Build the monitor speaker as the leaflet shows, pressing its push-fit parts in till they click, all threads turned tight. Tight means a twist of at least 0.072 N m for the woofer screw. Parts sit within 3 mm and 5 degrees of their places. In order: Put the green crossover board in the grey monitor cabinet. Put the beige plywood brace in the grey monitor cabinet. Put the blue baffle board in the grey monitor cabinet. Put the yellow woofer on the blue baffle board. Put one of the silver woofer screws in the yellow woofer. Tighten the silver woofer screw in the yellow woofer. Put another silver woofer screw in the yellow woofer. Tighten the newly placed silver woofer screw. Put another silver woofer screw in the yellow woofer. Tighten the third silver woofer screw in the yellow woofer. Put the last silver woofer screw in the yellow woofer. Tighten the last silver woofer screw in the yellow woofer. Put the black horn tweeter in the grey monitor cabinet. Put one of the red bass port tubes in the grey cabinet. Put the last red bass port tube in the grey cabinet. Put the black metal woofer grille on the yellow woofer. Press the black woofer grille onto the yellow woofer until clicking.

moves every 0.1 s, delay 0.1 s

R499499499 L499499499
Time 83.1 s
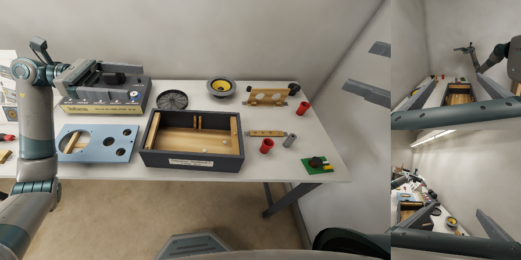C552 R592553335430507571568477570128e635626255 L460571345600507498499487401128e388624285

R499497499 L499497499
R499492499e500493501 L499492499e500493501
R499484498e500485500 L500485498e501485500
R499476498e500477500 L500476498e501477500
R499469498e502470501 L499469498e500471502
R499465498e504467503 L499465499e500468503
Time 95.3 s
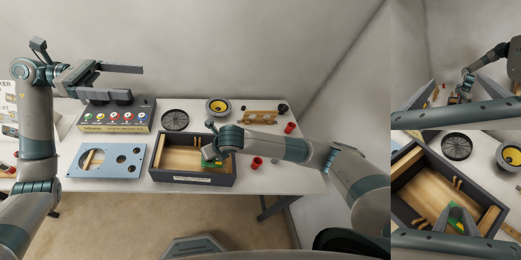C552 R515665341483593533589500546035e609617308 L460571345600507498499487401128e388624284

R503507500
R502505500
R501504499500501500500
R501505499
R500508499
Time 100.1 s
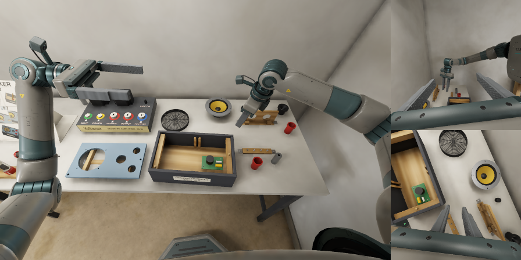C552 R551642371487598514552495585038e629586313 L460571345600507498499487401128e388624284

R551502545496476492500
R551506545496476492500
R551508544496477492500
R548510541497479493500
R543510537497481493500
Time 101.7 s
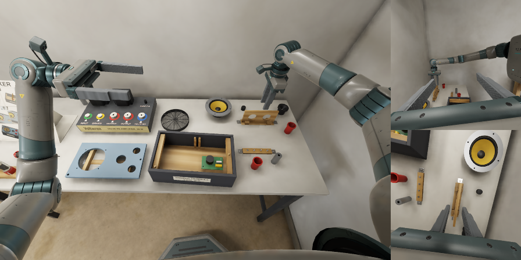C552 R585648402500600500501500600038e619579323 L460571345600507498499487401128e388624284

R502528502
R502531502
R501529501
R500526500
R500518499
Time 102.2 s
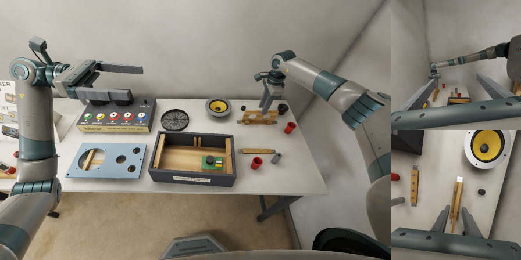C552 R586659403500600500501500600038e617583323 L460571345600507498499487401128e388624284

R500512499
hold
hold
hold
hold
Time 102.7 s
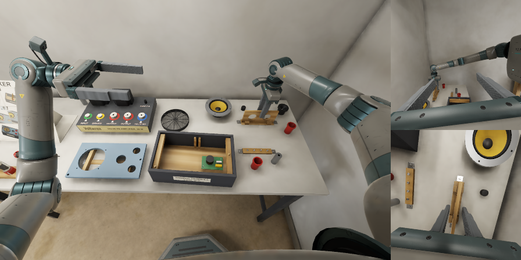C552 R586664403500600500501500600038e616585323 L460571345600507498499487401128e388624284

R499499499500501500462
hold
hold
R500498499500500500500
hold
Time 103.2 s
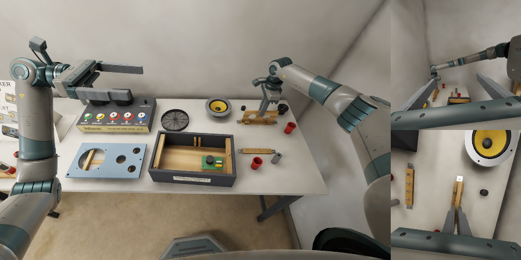C552 R586665403500600500502500600008e615585323 L460571345600507498499487401128e388624284

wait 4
R499498498
hold
hold
hold
R500495499
R499490499
R496479501500498500500
R490469504500496500500
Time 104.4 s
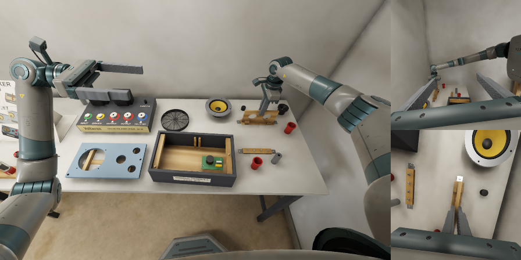C552 R586664403500600500502500600008e616585323 L460571345600507498499487401128e388624284

R481457509500492500500
R472449514500488500500
R465444518500485500500
R460441521500483500500
R458440521500482500500
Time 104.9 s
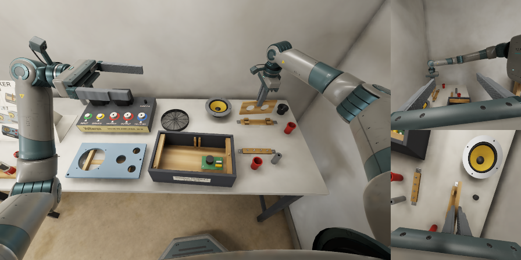C552 R578648407500600500491500600008e612578328 L460571345600507498499487401128e388624284

R457442519500481500500
R455448513500480500500
R454455505500478500500 L500499498
R452466495501477500500
R450475486501476500500
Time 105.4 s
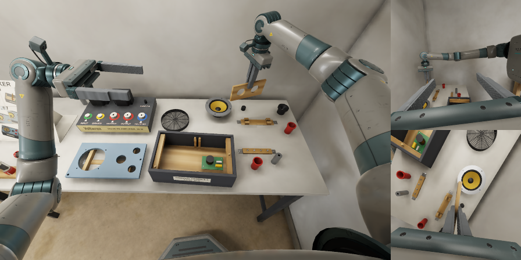C552 R562627414500600499465500594008e599567337 L460571345600507498499487401128e388624284

R450483478500475500500
R449487472500475500500
R449492467499474500500
R450496462499474500500
R450500456499474500500
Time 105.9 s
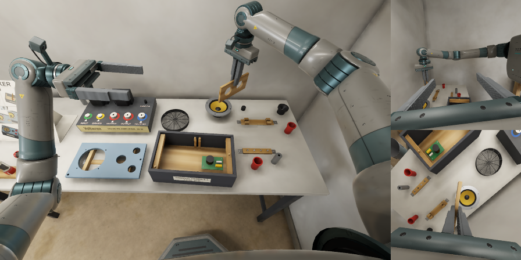C552 R542620406501600501436500577008e594564339 L460571345600507498499487401128e388624284

R451504452499475501500
R453506447500475501500
R457508445499476501500
R461510440499478500500
R465513437499480500500e495510500
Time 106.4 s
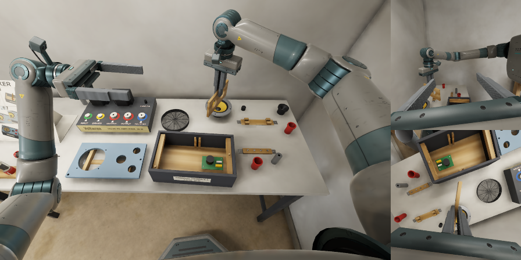C552 R523622388500600501414500550008e592567339 L460571345600507498499487401128e388624284

R469515433499482500500e497506500
R472516431499483500500e497506500
R474517430499483501500
R474517430499484501500
R476516434499485500500
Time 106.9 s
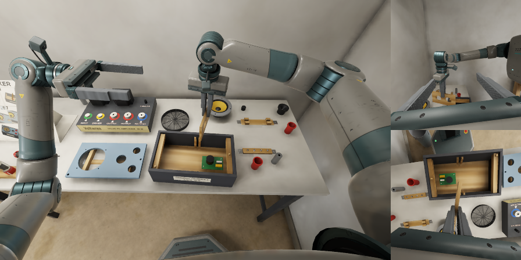C552 R510627363501600501404500527008e591570339 L460571345600507498499487401128e388624284

R478514440499486500500
R483511453499489500500
R488508466499492500500
R493504480
hold
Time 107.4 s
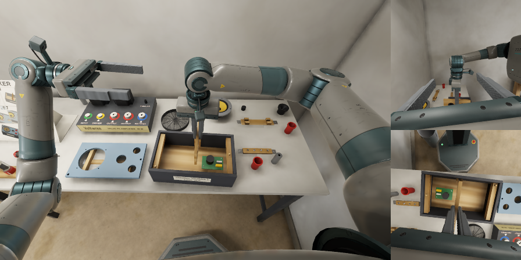C552 R502633342501600500400501509008e586576340 L460571345600507498499487401128e388624284

hold
R501499498
hold
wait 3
R502500499
hold
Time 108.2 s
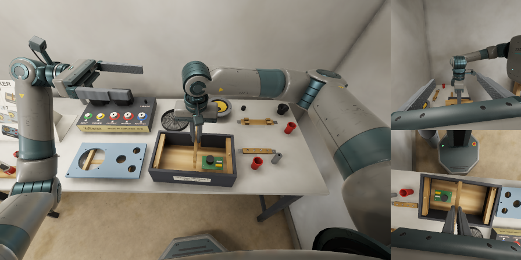C552 R501634339501600500400501508008e585576340 L460571345600507498499487401128e388624284

hold
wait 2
R500501499
R500504498501499501500
R500508497
R501511497
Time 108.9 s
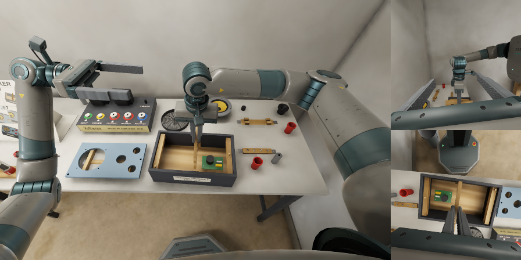C552 R501634339500600500400501507008e585577340 L460571345600507498499487401128e388624284

R501515498
R501517498
R500519499
R500519499
R501521499
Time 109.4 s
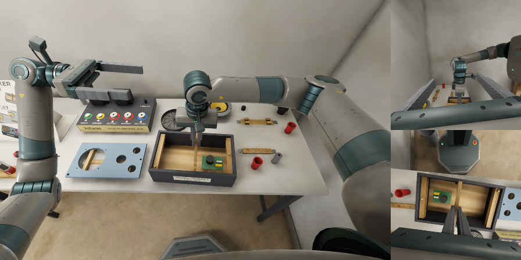C552 R501640339500600500400500507008e586580339 L460571345600507498499487401128e388624284

R501523498
R501526498
R501532499
R501536499
R501537499
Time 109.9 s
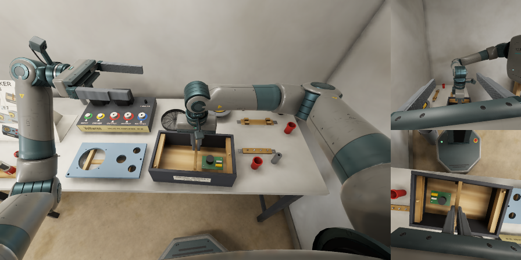C552 R501649339500600501400500507008e586585337 L460571345600507498499487401128e388624285

R501535499
R501532499
R501529499
R501525499
R501520499
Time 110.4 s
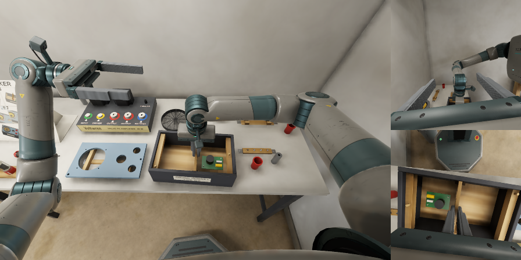C552 R501661339500600501400500507008e586591335 L460571345600507498499487401128e388624285

R501515499
hold
hold
hold
R501513498500500500518
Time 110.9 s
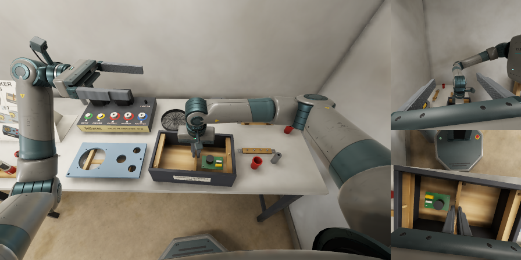C552 R501663340500600501400500507008e586592335 L460571345600507498499487401128e388625285

R501510498 L500500500500500500460
R501504499 L499501500499499501460
R501488499 L498503498499498502460
R501483498 L495510497496495505500
R501481498 L490520498494493508500
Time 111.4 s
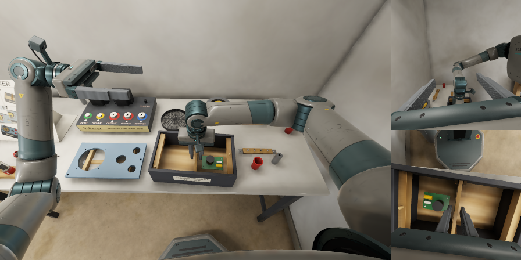C552 R501665339500600500400500507026e586593333 L460572345600508498499486401128e388624283

R501476500500501501500 L485530500491490511477
R503471500500503501500 L481537501489488514500
R507470502500507502500 L478541501487486515500
R511472503500511503500 L478542500486485516500
R516478504500516505500 L477543500486485516500
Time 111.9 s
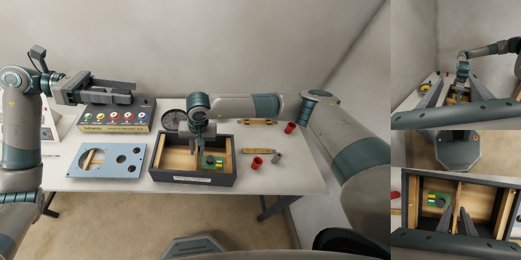C552 R502656339499600501400499509026e588589335 L454583345597522510515476404078e379624275

R520485506501520507500 L477543499486485517500e476492477
R522491507501523508500 L476543500487485517500
R523493508501524508500 L476543499487485517500
R524494508501525508500 L476543499487485517500
R524494508500525508500 L475543498486485517500
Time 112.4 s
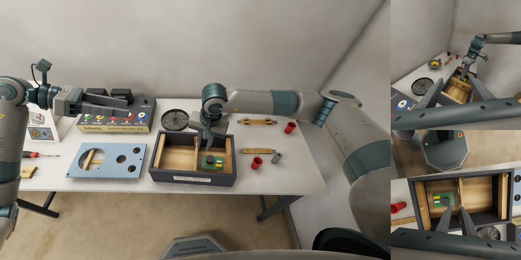C552 R509649342491600503407490535026e599588332 L445600346586546522540465416078e369621265

R524494508500525508500 L475543498486485517500
R524494509501524508500 L474542498486485517500
R524494508501524507500 L474542498486484517500e490492494
R524494508501524507500 L474542497486484517500
R524493508501524507500 L474542496487485517500
